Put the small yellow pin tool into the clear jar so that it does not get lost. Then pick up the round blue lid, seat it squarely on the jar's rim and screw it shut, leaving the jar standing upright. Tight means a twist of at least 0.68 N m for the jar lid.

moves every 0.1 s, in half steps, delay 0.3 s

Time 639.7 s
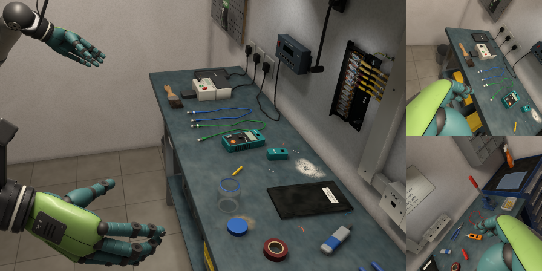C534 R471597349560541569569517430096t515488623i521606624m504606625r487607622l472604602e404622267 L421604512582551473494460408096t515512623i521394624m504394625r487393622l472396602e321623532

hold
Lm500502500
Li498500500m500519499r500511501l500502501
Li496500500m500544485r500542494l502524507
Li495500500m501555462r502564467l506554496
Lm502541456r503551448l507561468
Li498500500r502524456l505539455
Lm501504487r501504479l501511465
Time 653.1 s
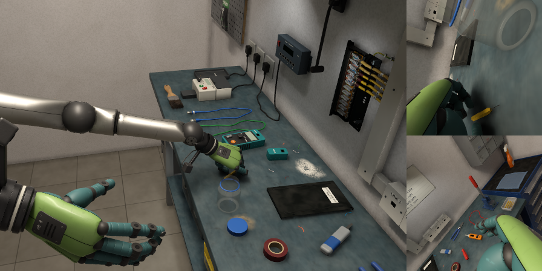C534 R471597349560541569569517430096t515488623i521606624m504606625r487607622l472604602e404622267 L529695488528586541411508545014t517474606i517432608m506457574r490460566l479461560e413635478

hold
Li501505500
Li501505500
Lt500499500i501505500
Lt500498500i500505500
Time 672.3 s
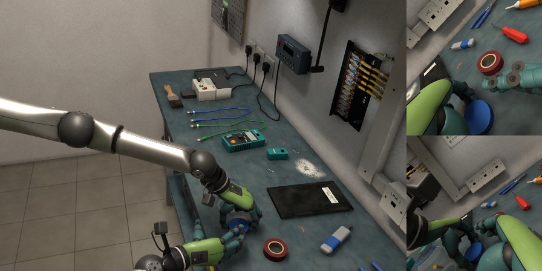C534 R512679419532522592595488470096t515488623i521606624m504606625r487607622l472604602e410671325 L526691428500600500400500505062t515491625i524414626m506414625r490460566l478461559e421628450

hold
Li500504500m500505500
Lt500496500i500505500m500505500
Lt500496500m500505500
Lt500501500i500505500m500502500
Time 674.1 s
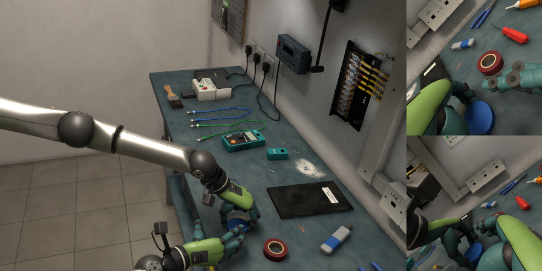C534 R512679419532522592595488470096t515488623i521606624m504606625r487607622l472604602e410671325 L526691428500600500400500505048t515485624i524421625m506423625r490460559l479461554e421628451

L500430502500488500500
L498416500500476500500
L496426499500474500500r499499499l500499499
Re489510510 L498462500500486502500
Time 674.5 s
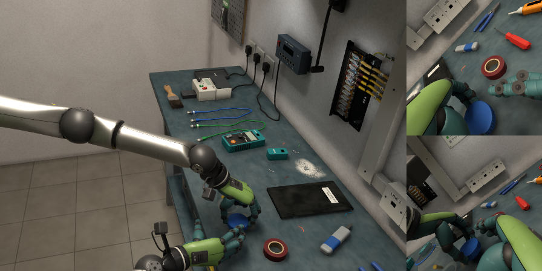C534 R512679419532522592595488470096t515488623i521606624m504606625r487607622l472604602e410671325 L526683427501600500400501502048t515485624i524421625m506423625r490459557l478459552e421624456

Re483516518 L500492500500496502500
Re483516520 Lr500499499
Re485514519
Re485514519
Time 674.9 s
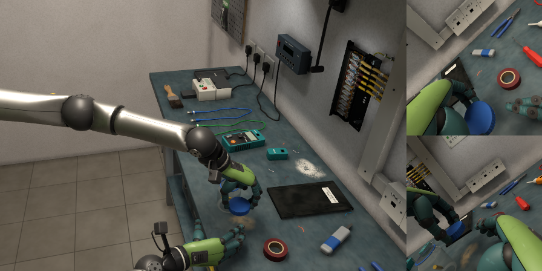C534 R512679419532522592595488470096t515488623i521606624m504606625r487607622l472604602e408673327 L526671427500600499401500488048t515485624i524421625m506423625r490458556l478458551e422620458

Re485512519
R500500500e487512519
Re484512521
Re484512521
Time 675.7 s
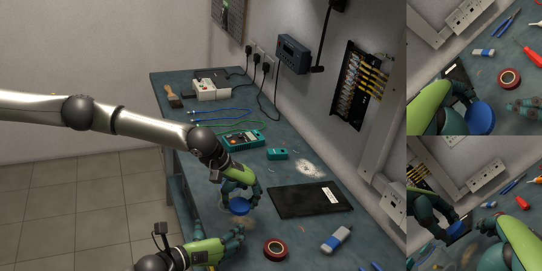C534 R512679419532522592595488470096t515488623i521606624m504606625r487607622l472604602e402678336 L526671427500600499401500488048t515485624i524421625m506423625r490457556l478458551e422620458

Re480510538
R501502504t500503501i500497501m500497500r500497500l500498501e483506541 L500492502500496500500
R505502520t500505501i500495501m500495500r500495500l500497502e498498532 L495466503500484500500
R509502539m500495500r500495500e515488524 L492442506500470500500
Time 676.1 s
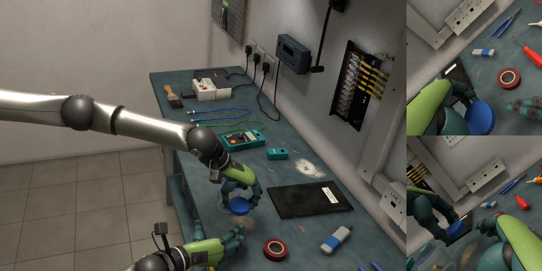C534 R512679418532522592595488470096t515488623i521606624m504606625r487607622l472604602e399679341 L526671427500600499401500488048t515485624i524421625m506423625r490457556l478458551e422620458

R514498557i500497501m500498500r500497500l500497501e528478528 L488450516500466500500
R519500571t500508502i500495501m500497500r500498500l500498501e536470538 L482468524500464500500
R524500578t500501500i500499500m500498500e540462547 L477486533500464500500
R524502578500500498500l500499501e540456553 L476494537500464500500
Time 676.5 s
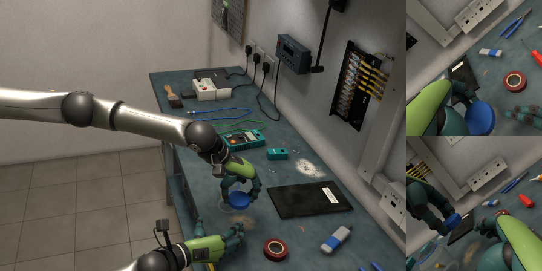C534 R513679423532522592595488471094t515493624i521601625m504602625r488602622l472602604e399679347 L525664428500600499403500477048t515485624i524421625m506423625r490457556l478458551e423617459

R522502576l501500500e538450555 L476500537500466502500
R521504571 L474502537500466502500
R520502559 L474502537500466500500
R517502546t500504500i500497500m500497500r500497500l500497501 L477500535500468500500
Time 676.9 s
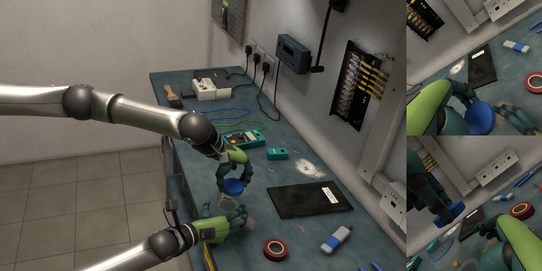C534 R517679439532521592595487471089t515495625i521599626m504600625r488600622l472600605e407671357 L520660435501600499413501451048t515485624i524421625m506423625r490457556l478458551e422615464

R514500534500500502500t500506500i500495500m500495500r500495500l499496502 L481500528500472502500
R512500519m500495500r500495500 L487500519500480502500e499494506
R509500506t500503500i500496500m500496500r500496500 L494500509
Rt500510501i500496501m500497500
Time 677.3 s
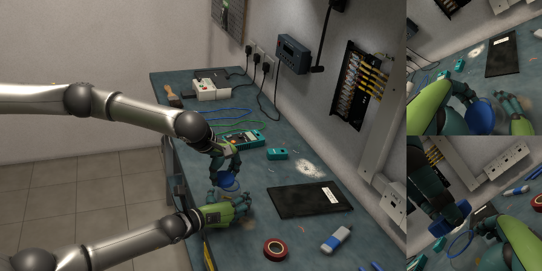C534 R522680453532521592595487471087t515496624i521598626m504598625r488599622l473596607e417655370 L514660443501600499430500429048t515485624i524421625m506423625r490457556l478458551e421616468

Rt500501500i500498500 L500500500
Rt500508500i500497500m500498500r500495500l500496502 Li497524494m500522493
Rt501520499i500490500m500494500r500494500
Rt502537494i500481499m500489499l501495502
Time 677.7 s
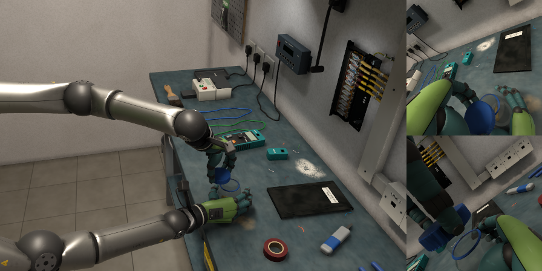C534 R523680455532522592595487471076t515502625i521593626m504593625r488594622l472595607e418652371 L513660445501600499434500424048t515485624i524421625m506423625r490457556l478458551e421615469

Rt503541489i499477497m500485498r500494500l501494501
Rt503537488i499474496m500484498r500494500l500494500
Rt503537487i499473496m500484498r500490500l500491500
Rt503537487i500473496r500494500l500499500
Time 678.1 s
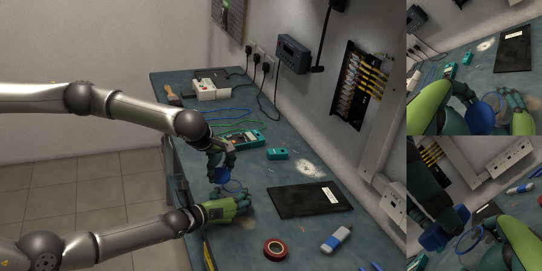C534 R523680455532522592595487471052t516518624i521585626m504586625r488588622l472590609e418652371 L513660445501600499434500425048t515486624i523422625m506423625r490457556l478458551e421615469

Rt503538486l501497500
Rt502540486i500476496m500489498r500495499
hold
hold
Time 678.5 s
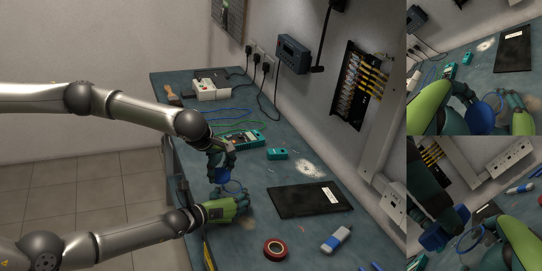C534 R523680455532522592595487471049t516518624i521582625m504581625r487583622l472584609e418652371 L513660445501600499434500425048t515486624i523422625m506423625r490457556l478458551e421615469

hold
Rt502539487m501489498l500497501
Re505496495
hold
R502498499e508494494
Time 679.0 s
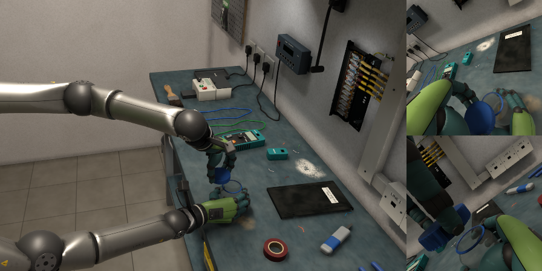C534 R523680455532522592595487471049t516518624i521582625m504581625r487583621l473584609e418652371 L513660445501600499434500425048t515486624i523422625m506423625r490457556l478458551e421615469

Rt501539487l501499500e508494492
hold
R500500498e508494492
R500498500500502498500e510490492
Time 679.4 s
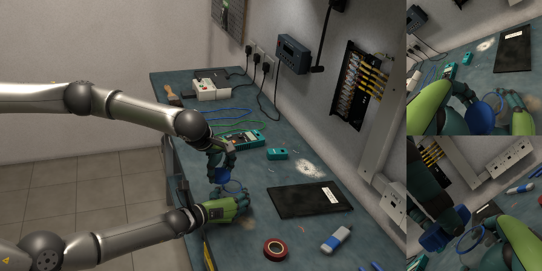C534 R523680455531522592595487471048t516518624i521582625m504581625r487583621l472584609e420651370 L513660445501600499434500425048t515486624i523422625m506423625r490457556l478458551e421615469

Re510490494
hold
R502498499e510490494
Re512486493
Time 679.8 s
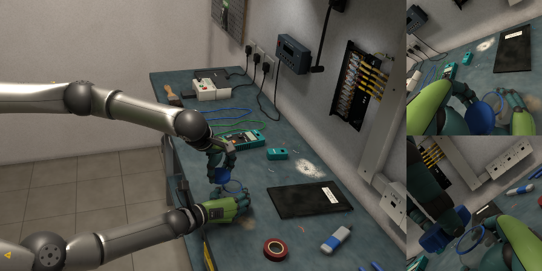C534 R523680455532521592595487470048t516518624i521582625m504581625r487583621l473584609e422649369 L513660445501600499434500425048t515486624i523422625m506423625r490457556l478458551e421615469

hold
R500498500e509486498
Re512484495
R499498498
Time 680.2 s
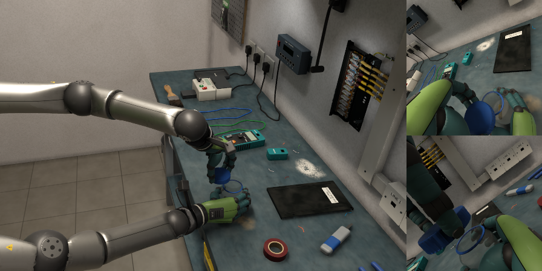C534 R523680455532522592595487470048t516518624i521582625m504581625r487583621l473584609e423647368 L513660445501600499434500425048t515486624i523422625m506423625r490457556l478458551e421615469

R490498498
R481498493e508516452
R473496491e511516441
R470498488e508516444
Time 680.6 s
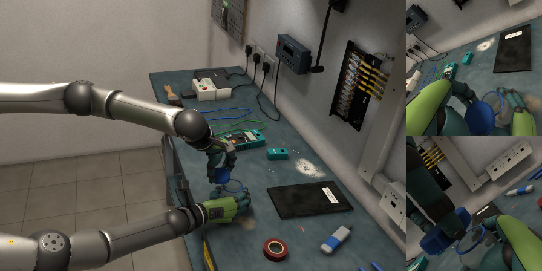C534 R522680455532521592595487470048t516518624i521582625m504581625r487583621l473584609e425646364 L513660445501600499434500425048t515486624i523422625m506423625r490457556l478458551e421615469

R469500490
R475502492
R483504496t500530492i500482498m500491498r501496500l500498500
R492504498t500510499i500494500m500497500r500499500l500499500
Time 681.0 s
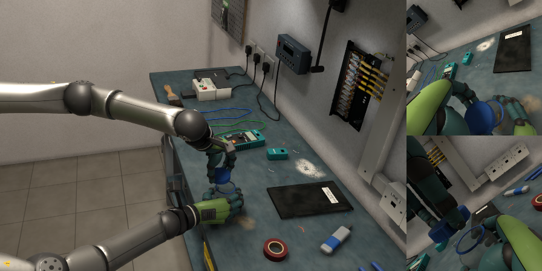C534 R517679453532522592595487470048t516518624i521582625m504581625r487583621l473584609e427649355 L513660445501600499434500425048t515486624i523422625m506423625r490457556l478458551e421615469

Rt500499500i500501500m500501500r500501500l500501500
Rl500502500
R500500500t500499500i500502500m500502500r500502500l500502500
Rt500499500i500502500m500502500r500503500l500503500
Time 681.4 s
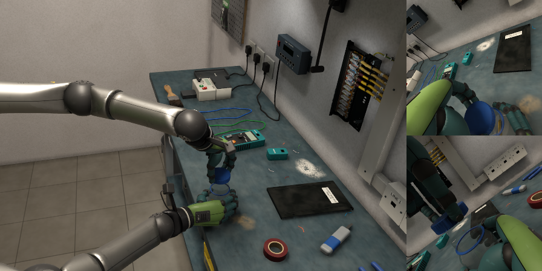C534 R514680452532521592595487470051t516516624i521582625m504581626r488583621l473584609e427651350 L513660445501600499434500425048t515486624i523422625m506423625r490457556l478458551e421615469

Rt500494500i500505500m500506500r500506500l501503500
Rt500493500m500504500r500504500l501501500
Rm500501500r500501500l500501500
Ri500500501m500498500r500498500l499499500
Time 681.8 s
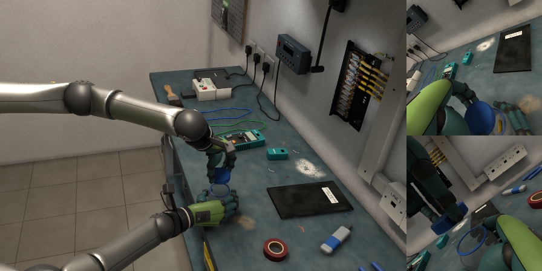C534 R514680452532521592595487470055t516514624i521585625m504584626r487586621l473588609e427651350 L513660445501600499434500425048t515486624i523422625m506423625r490457556l478458551e421615469

Rt500497500i500501501m500501500r500499500l499502500
R501500502t500494500i500504500m500505500r500504500l500504499 L500504500
R504500507502498499500i500502500r500504500 L500510500500498500500
R508500510507496498500l500502499 L500516500
R508502510507496496500 L500518500
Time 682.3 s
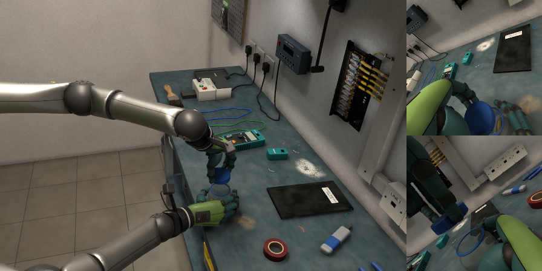C534 R514680452532521592595487470066t515507624i521589626m504587626r487588621l472590609e427651351 L513660445501600499434500425048t515486624i523422625m506423625r490457556l478458551e421615469

R508502510507498498500 L500516500
R508500508504498499500 L500512500
L500506500
hold
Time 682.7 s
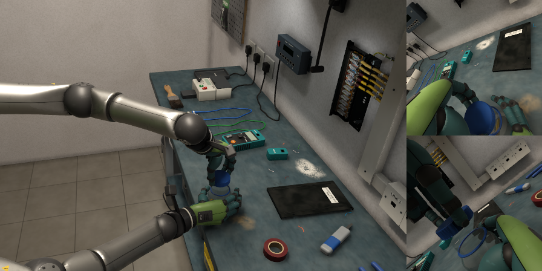C534 R515680454530517594595486472074t515502624i521591626m504591626r487592621l473590609e426650356 L513663445501600499435500424048t515486624i523422625m506423625r490457556l478458551e421617468

hold
Rt500506500i500496500m500495500r500495500l499496500
Rl499496500
Rt500506500i500496500m500495500r500495500l499498500
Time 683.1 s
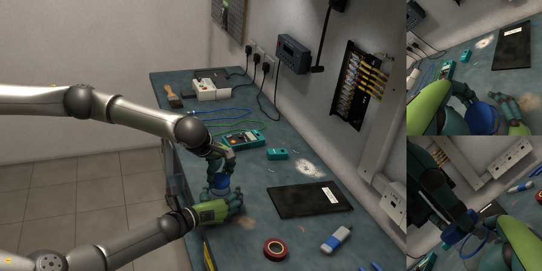C534 R516680455529516594595487473074t515502624i521591626m504591626r487592621l473590609e426650358 L513665445501600499435500424048t515486624i523422625m506423625r490457556l478458551e421618468

Rt499500500i500496500m500495500r500495500l499504499
Ri500496500m500495500r500495500l499507498
Ri500496500m500495500r500495500
Ri500495500m500495500r500495500l500504499
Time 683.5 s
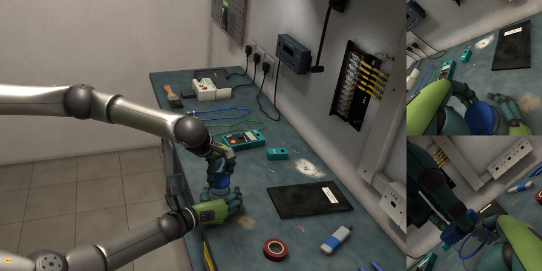C534 R516680455529516594595487473063t516507624i521586626m504585626r487586621l473584611e426650358 L513665445501600499435500424048t515486624i523422625m506423625r490457556l478458551e420618468

Ri500495500m500495500r500495500
Ri500495500m500495500r500495500
Ri500495500m500494500r500495500
Ri500495500m500494500r500495500
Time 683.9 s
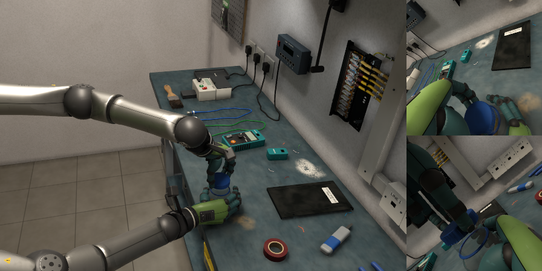C534 R516680455529516594595487473058t515506624i521580626m504579626r487579621l472590609e426650358 L513665445501600499435500424048t515486624i523422625m506423625r490457556l478458551e420618468

Ri500495500m500494500r500495500
Ri500494500m500494500r500495500
Ri500494500m500494500r500495500
Ri500499500m500494500r500495500
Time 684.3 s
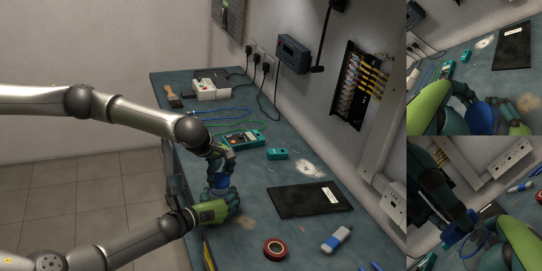C534 R516680455529516594595487473052t515506624i521575626m504572626r487574621l472590609e426650358 L513665445501600499435500424048t515486624i523422625m506423625r490457556l478458551e420618468

Rm500494500r500495500
Rm500494500r500495500
Rm500494499r500501500
Rt501510500i500495499m500498499r500499500
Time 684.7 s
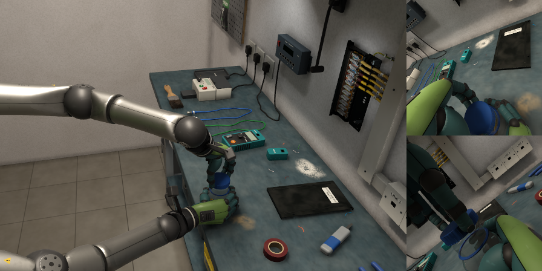C534 R516680455529516594595487473047t515505624i521571626m504564626r487568622l472590609e426650358 L513665445501600499435500424048t515486624i523422625m506423625r490457556l478458551e420618468

Rt502527497i500487497m500495497r500496499l500499500
Rt503542492i499480494m500491495r500495498l500498501
Rt503542490i499479493m500487494r501493498l500498501
Rt502536491r501492497l500498501
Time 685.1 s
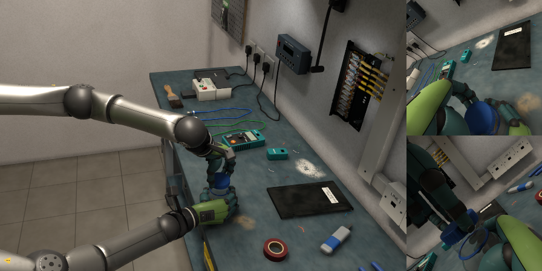C534 R516680455529516594595487473040t516510624i521569625m504562626r487567622l472590609e426650358 L513665445501600499435500424048t515486624i523422625m506423625r490457556l478458551e420618468

Rt500526495i500484495m501489495r501493498l500499500
Rt499520498i500486497m501490496l500501500
hold
Lt503457486i498524495m501521494
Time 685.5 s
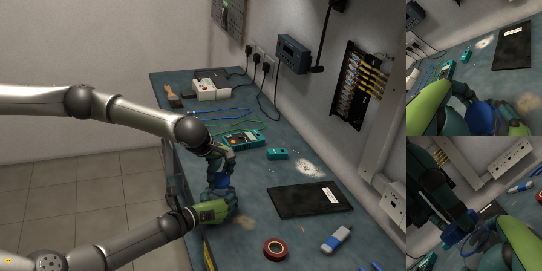C534 R516680455529516594595487473033t517517622i521568624m503562625r487566621l472587610e426650358 L513665445501600499435500424048t515486624i523422625m506423625r490457556l478458551e420618468

L502502500
L506506501
Rt499524496i499487497m501491496r500494498 L506508501
L504508501
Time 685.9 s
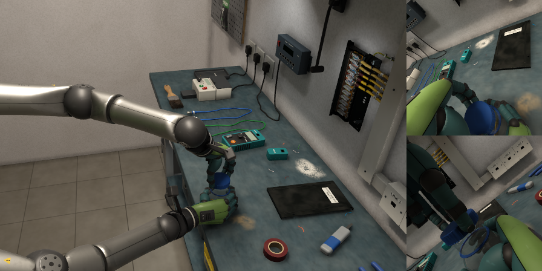C534 R516680455529516594595487473035t516514623i521567624m504561625r488566621l472588610e426650358 L513665445501600499435500424049t514486624i524422625m507422625r490457556l478458551e421618468

L502510500
L500512500
L500512500
L500512500
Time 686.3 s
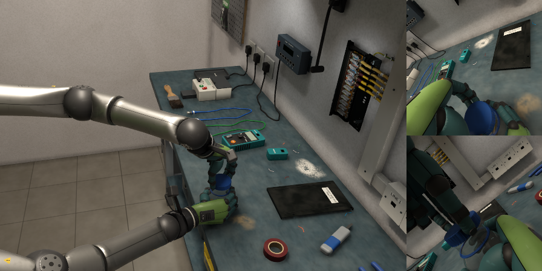C534 R516680455529516594595487473034t515515623i521567624m504561625r487566621l472588610e426650358 L514667446501600499435500424049t513485624i524422625m508422625r490457556l478458551e421618467

L500512500t506458486m498522493
L500512500
L500512500
L500500500
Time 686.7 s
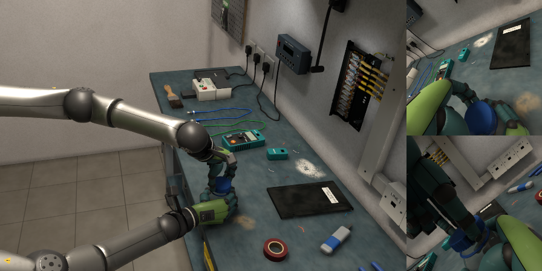C534 R516680455529516594595487473034t515515623i521567624m504561625r487566621l472588610e426650358 L514669446501600499435500424049t514486624i524422625m507422625r490457556l478458551e421620467

hold
Lt507457486i497523495
hold
hold
